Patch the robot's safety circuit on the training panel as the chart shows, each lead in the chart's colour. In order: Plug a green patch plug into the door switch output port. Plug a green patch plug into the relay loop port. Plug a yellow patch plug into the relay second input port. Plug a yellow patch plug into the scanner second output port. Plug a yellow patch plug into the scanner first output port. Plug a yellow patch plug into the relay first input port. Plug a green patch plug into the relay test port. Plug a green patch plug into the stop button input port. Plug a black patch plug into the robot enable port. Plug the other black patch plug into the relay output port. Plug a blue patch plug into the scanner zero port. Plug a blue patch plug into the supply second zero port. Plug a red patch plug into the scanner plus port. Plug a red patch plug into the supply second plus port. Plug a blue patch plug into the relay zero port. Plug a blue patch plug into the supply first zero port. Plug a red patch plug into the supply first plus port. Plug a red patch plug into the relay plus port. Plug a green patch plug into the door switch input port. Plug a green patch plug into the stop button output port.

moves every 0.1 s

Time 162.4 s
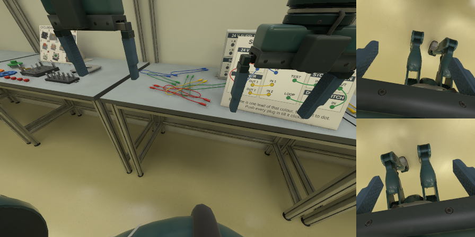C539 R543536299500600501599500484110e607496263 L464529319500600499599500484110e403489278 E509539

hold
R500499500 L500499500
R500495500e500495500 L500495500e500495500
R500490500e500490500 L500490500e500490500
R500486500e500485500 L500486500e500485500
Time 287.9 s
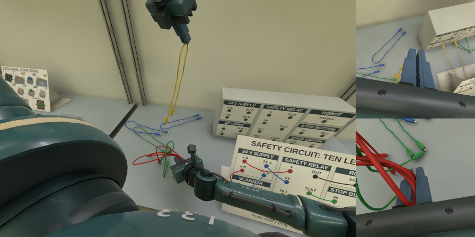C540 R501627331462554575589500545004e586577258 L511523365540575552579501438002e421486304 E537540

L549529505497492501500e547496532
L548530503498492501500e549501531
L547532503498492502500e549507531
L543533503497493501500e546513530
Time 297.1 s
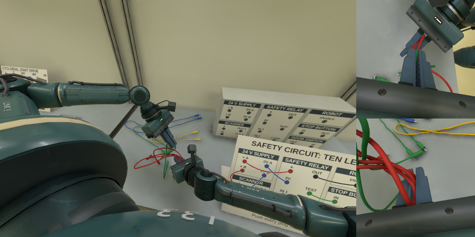C540 R501626331462554575589500545004e586577258 L497601326549583472451499413003e400542318 E537540

hold
hold
L499496501500499499500
L498491502500498499500
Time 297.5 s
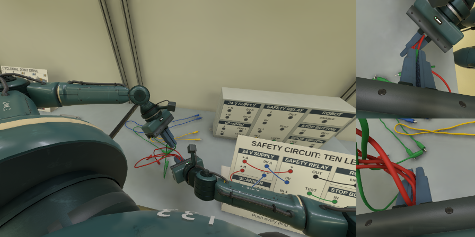C540 R501626331462554575589500545004e586577258 L497600326550582472452500412003e400541317 E537540

L497484504500496499500
L495476506500495499500
L493470508499493499500
L493466508499492498500
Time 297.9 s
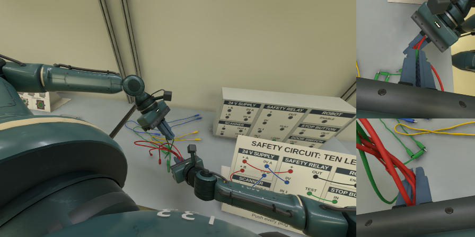C540 R501626331462554575589500545004e586577258 L495591329553582476459500409003e399527314 E537540

L492465509499492498500e495469480
L492464509499492498500e496474480
L492465509499492498500e495480480
L492465509499492498500e494485480
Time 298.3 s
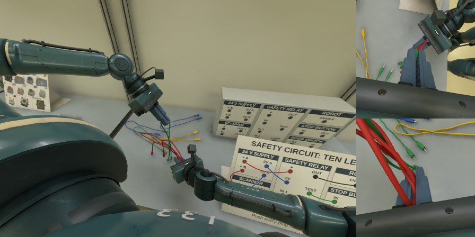C540 R501627331462554575589500545004e586577258 L492576333558580482470500405003e397515305 E537540

L491465509499492497500e494488480
L489465509499492497500e492495480
L485465507499492497500e489502479
L481466506499492497500e488504477
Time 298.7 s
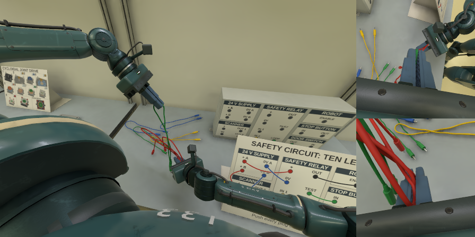C540 R501627331462554575589500545004e586577258 L487561337563577489482500402003e393513296 E537540

L478467504500492496500e487509476
L477467503500492496500e487515479
L476467504499491496500e488517482
L475467504499491496500e491513483
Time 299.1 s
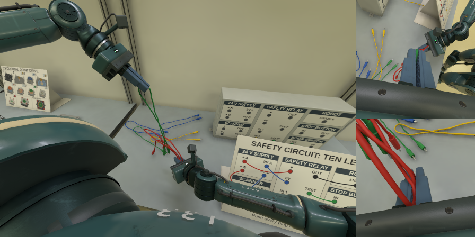C540 R501627331462554575589500545004e586577258 L477546338568573497495500400003e388518286 E537540

L475467504500492496500e492513485
L475467503500492496500e494512488
L475467504500491496500e495513492
L475467504500491496500e496511494
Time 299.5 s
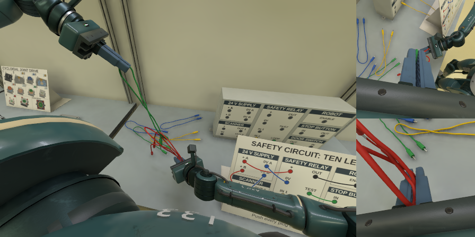C540 R501627331462554575589500545004e586577258 L466532340572569506508500400003e385523281 E537540

L475467504500492496500e497511498
L475467504501492496500e498508499
L475466504501491496500
L475467504501491496500e500500500
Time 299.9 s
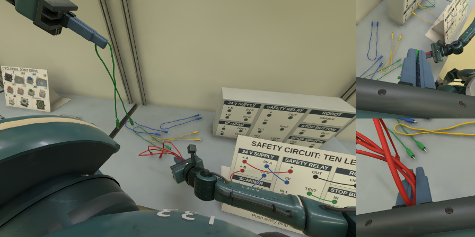C540 R501627331462554575589500545004e586577257 L455517342575564516521500402003e384526279 E537540

L475467504501491496500e500503504
L475467505501491495500
L475467505501491495500
L475467504501492496500
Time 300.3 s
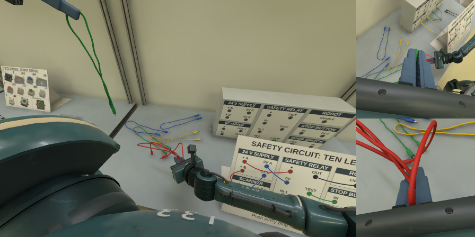C540 R501627331462554575589500545004e586577257 L444503344576559527534500406003e385526280 E537540

L476469503502492497500
L478472504502492497500
L483478503501494497500e503488495
L489485502501496498500
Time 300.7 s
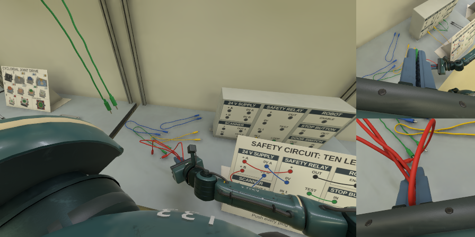C540 R501627331462554575589500545004e586577258 L435491345575555536544500410003e386520279 E537540

L495493501
hold
hold
hold
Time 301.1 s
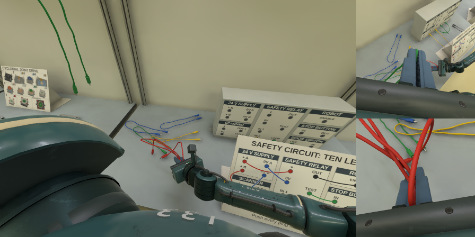C540 R501626331462554575589500545004e586577258 L434489345575554538545500411003e386519278 E537540

hold
hold
hold
hold
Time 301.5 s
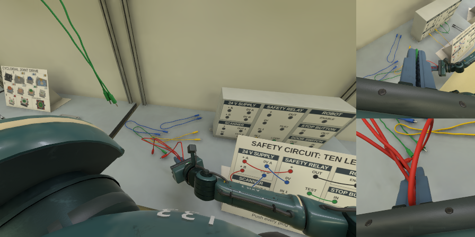C540 R501626331462554575589500545004e586577258 L434489345575554538545500411003e386519278 E537540

hold
hold
hold
hold
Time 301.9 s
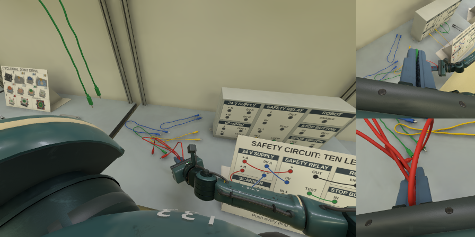C540 R501626331462554575589500545004e586577258 L434489345575554538545500411003e386519278 E537540

hold
hold
hold
hold
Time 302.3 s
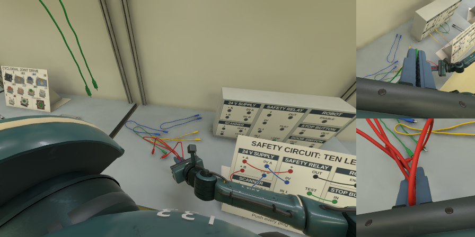C540 R501626331462554575589500545004e586577258 L434489345575554538545500411003e386519278 E537540

hold
hold
hold
hold
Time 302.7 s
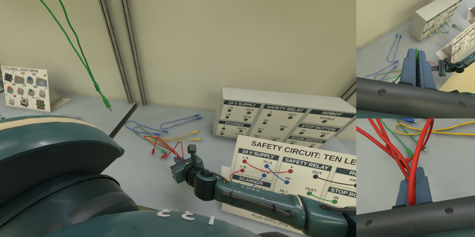C540 R501626331462554575589500545004e586577258 L434489345575554538545500411003e386519278 E537540

hold
hold
hold
hold
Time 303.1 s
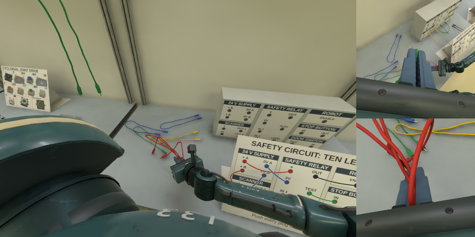C540 R501626331462554575589500545004e586577258 L434489345575554538545500411003e386519278 E537540

hold
hold
hold
hold
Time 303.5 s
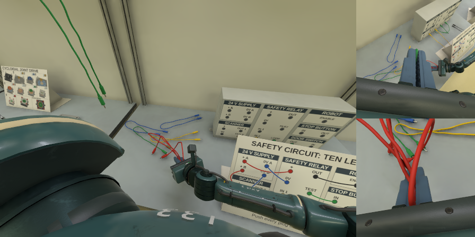C540 R501626331462554575589500545004e586577258 L434489345575554538545500411003e386519278 E537540

hold
hold
hold
hold
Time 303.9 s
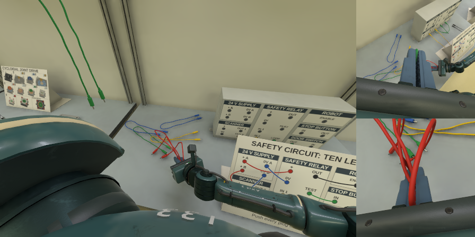C540 R501626331462554575589500545004e586577258 L434489345575554538545500411003e386519278 E537540

hold
hold
hold
hold
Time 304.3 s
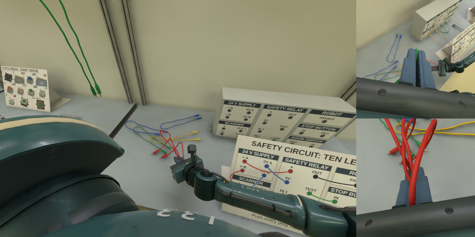C540 R501626331462554575589500545004e586577258 L434489345575554538545500411003e386519278 E537540

hold
hold
hold
hold
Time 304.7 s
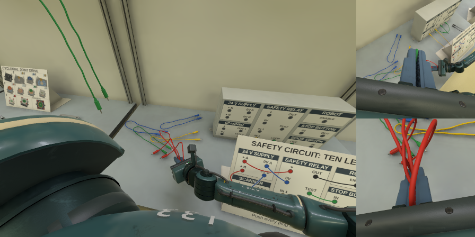C540 R501626331462554575589500545004e586577258 L434489345575554538545500411003e386519278 E537540

hold
hold
hold
hold
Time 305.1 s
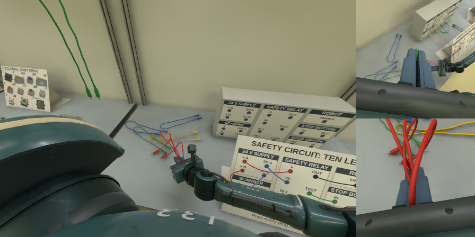C540 R501626331462554575589500545004e586577258 L434489345575554538545500411003e386519278 E537540

hold
hold
hold
hold
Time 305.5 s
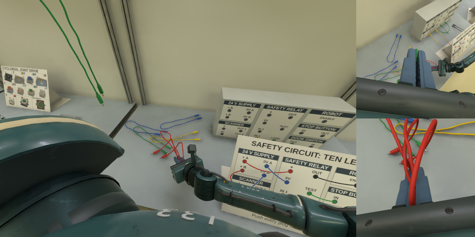C540 R501626331462554575589500545004e586577258 L434489345575554538545500411003e386519278 E537540

hold
hold
hold
hold
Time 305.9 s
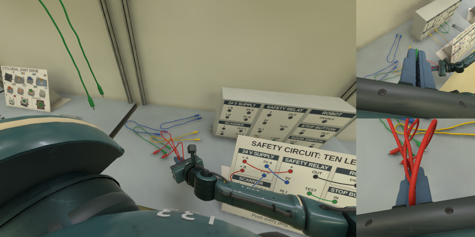C540 R501626331462554575589500545004e586577258 L434489345575554538545500411003e386519278 E537540

hold
hold
hold
hold
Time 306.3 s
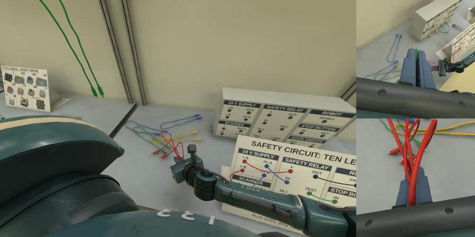C540 R501626331462554575589500545004e586577258 L434489345575554538545500411003e386519278 E537540

hold
hold
hold
hold
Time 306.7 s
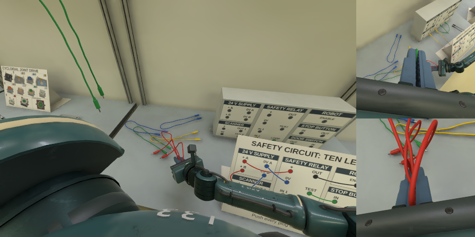C540 R501626331462554575589500545004e586577258 L434489345575554538545500411003e386519278 E537540

hold
hold
hold
hold
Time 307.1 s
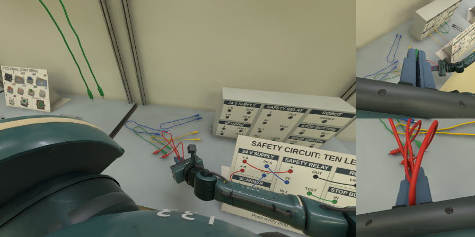C540 R501626331462554575589500545004e586577258 L434489345575554538545500411003e386519278 E537540

hold
hold
hold
hold
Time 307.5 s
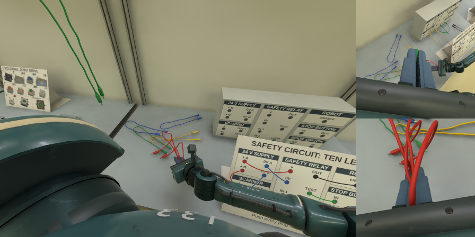C540 R501626331462554575589500545004e586577258 L434489345575554538545500411003e386519278 E537540

hold
hold
hold
hold
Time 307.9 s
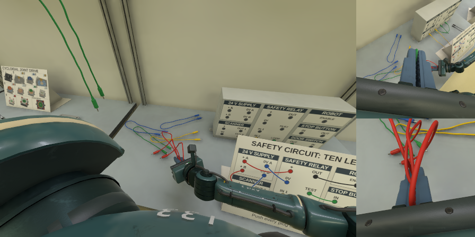C540 R501626331462554575589500545004e586577258 L434489345575554538545500411003e386519278 E537540

hold
hold
hold
hold
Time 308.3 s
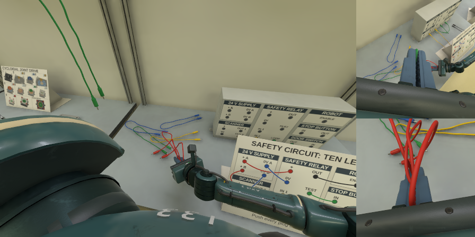C540 R501626331462554575589500545004e586577258 L434489345575554538545500411003e386519278 E537540

hold
hold
hold
hold
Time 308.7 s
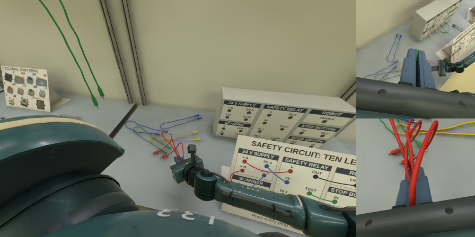C540 R501626331462554575589500545004e586577258 L434489345575554538545500411003e386519278 E537540

hold
hold
hold
hold
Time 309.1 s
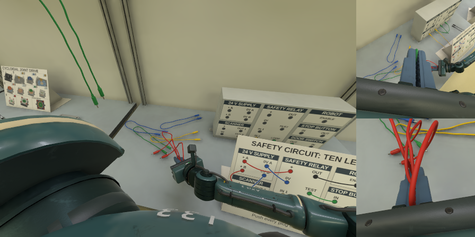C540 R501626331462554575589500545004e586577258 L434489345575554538545500411003e386519278 E537540

hold
hold
hold
hold
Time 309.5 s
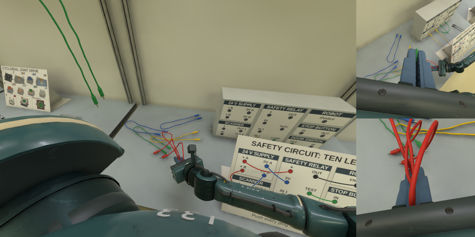C540 R501626331462554575589500545004e586577258 L434489345575554538545500411003e386519278 E537540

hold
hold
hold
hold
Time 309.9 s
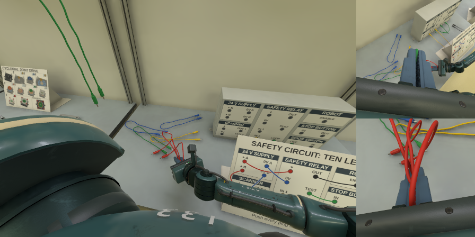C540 R501626331462554575589500545004e586577258 L434489345575554538545500411003e386519278 E537540

hold
hold
hold
hold
R500500499501498498500 L502500501
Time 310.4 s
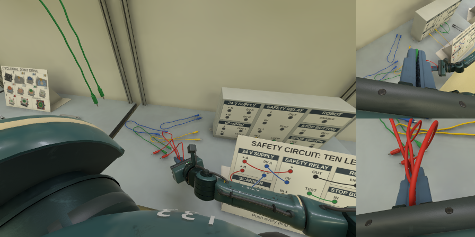C540 R501626331462554575589500545004e586577258 L434489345575554538545500411003e386519278 E537540

R499500499501496496500 L505501501
R499500498502492493500 L510502502
R499499496504488490500 L515503503500499501500
R499499495505485488500 L521504505499498501500
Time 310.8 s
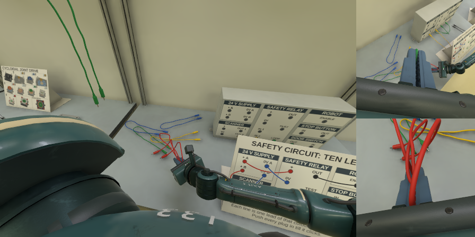C540 R500626330459556572581487557004e587573260 L439490347574555539546500411003e386519279 E537540

R499499495506483487500 L526505505e501499507
R499499495508483487500 L531506507499499501500e502501513
R499499495508483487500 L536507508500498501500e504496513
R497501494507485488500 L542508509499497502500
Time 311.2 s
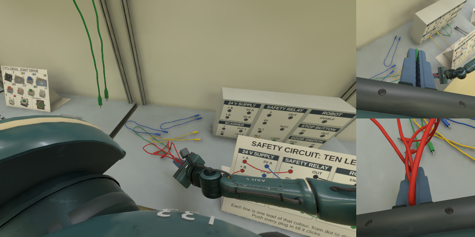C540 R500626328452557567560466572004e588563263 L453493350572557540549500413003e387518283 E537540

R495503494506487490500 L547508509499497502500
R492507492504491492500 L550510510499497501500
R490510492501495493500e487494508 L552512511499497501500e513476508
R487513491499498494500e482496510 L553514510499497502500e516471506
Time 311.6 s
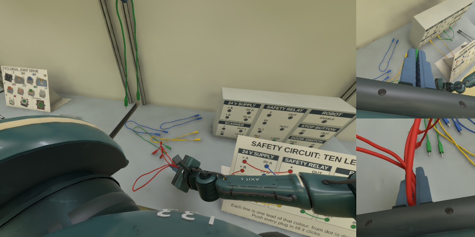C540 R496629324452560564547456577004e584560266 L475498354568560542553500415003e392509287 E537540

R485514490497499495500e483503507 L552516507499497502500e519470506
R485515489496499495500e485511504 L551518505499496501500e521470505
R485515490497499495500e486513502 L550520503499496501500e524470505
R487514491498500496500e487515501 L549523501499496502500e526474511
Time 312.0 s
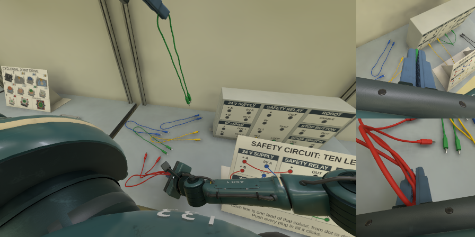C540 R490636320456566561543456579004e577563268 L497507356564563544557500418003e401496289 E537540

R489512492498500496536e490515499 L548525499499495502500e527478515
R492508494e494512498 L547527497498495502500e528481518
R495504497499500498500e497509498 L545529495498495502500e531482520
R498502499 L545532493498495502500e534484521
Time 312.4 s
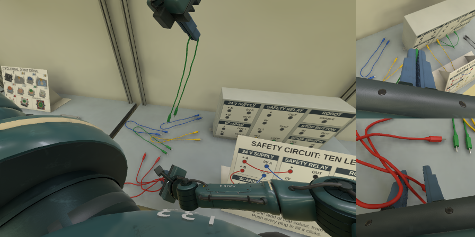C540 R487639318458569559541456580029e574568267 L517519354558567547563500423003e414487296 E537540

L544533492498495502500e538485520
R501500499 L543535491498495502500e542486521
R503498498499500501500e506502497 L542535491498495502500e544490523
R509496495497500502500e514499495 L537535492498496502500e541498525
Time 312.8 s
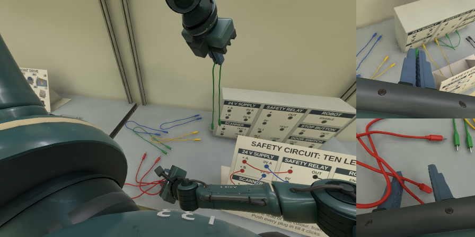C540 R487639317458569558542458580040e575569267 L535534350552570549569500427003e432481305 E537540

R517493491495500503500 L531535494498497502500e536506528
R526488487492501504500 L523535495498499502500e527513529
R532483484490503505500 L515536496498501502500e518518528
R534473486489508505500 L505537497498503502500e507524528
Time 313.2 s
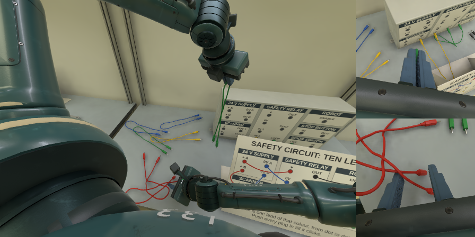C540 R499632311455573551547470583040e587562264 L543550348549573547569500428003e444485317 E537540

R535464490488513504500 L497537498498504502500e497530529
R534454496488519504500 L489538500498506502500e487536528
R533447499488523504500 L481539502498508502500e479535521
R533443500488525504500 L473540503498510503500e470532513
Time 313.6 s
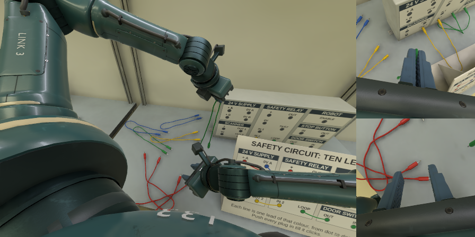C540 R514612310465579550571488569040e598546259 L537567348551576540562500421003e439499328 E537540

R534443499489526505484 L466539503498511503500
R538447496491525504500 L462540504498512503500
R543451491493523503500e522465471 L460540504498512503500
R547456486494520501500e523466465 L460540504498512503500
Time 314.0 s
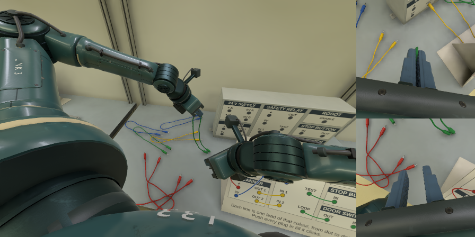C540 R530589307478583551591499541024e608530249 L521584350554579528547500412003e422514329 E537540

R551459482495519500500e523470459 L460540504499512503500
R553461479496519499500e522474454 L460541504499512504500
R554462478497519498500e520478451 L460541504499513504500
R554464477496518499500e517483450 L460540504499513504500
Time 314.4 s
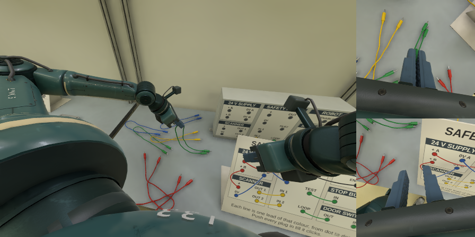C540 R553572298492586551599500515024e617519230 L504601351555582516530499404003e406534322 E537540

R553466475496518499500e515487448 L460540505500513504500
R553473470497517499500e513495446 L460541504500513504500
R552481464497516499500e511502443 L459541504499513504500
R551489459497515500500e509509438 L460538504500512503500
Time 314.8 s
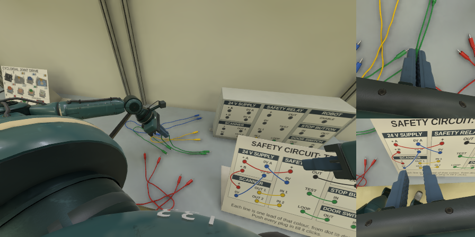C540 R575562284504588548600500491024e623516206 L486618353553585505511499401003e396555311 E537540

R551495455498515500500e505517434 L461537504500511503500e493518482
R551498452498514500500e500524433 L464535504500510503500
R551499451498514499500e494527434 L467532504501509503500
R550499452498514499500 L471528504501508503500
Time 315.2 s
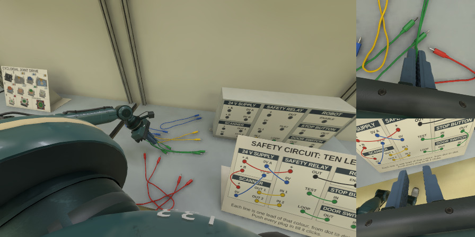C540 R596561264513589545596500471024e624526178 L471633355550586498497500400003e394562304 E537540

R550498452498514500500 L474525503500506503500
R551498452498514500500 L479520503500505502500
R551498452498515500500 L484517502500504501500
R549499453498514500500 L488512502
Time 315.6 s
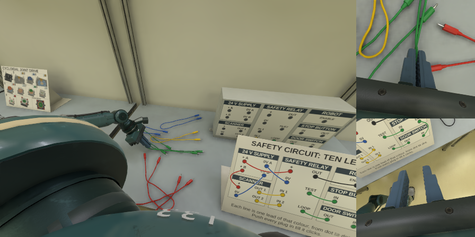C540 R617560243521589540588501452024e615539155 L462641356548588495490500400003e394564303 E537540

R547499455498513500500 L491509502501501501500
R540499461499511500500 L494505501
R531499470499509500500 L497503500
R518500483
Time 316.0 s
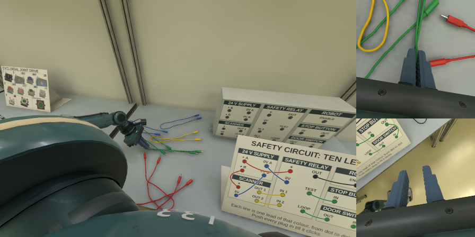C540 R632559228526590536580501441024e607547145 L460643356547588495489500401003e394565302 E537540

R507500494499502500500
hold
hold
L500500500500500500519
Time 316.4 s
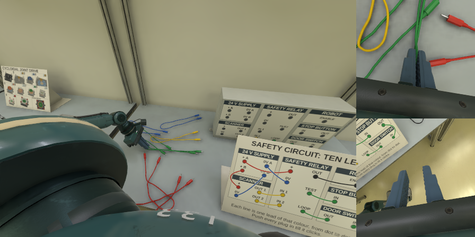C540 R633559228526590535580500440024e607547145 L460643356547588495490500401003e394565302 E537540

hold
hold
hold
hold
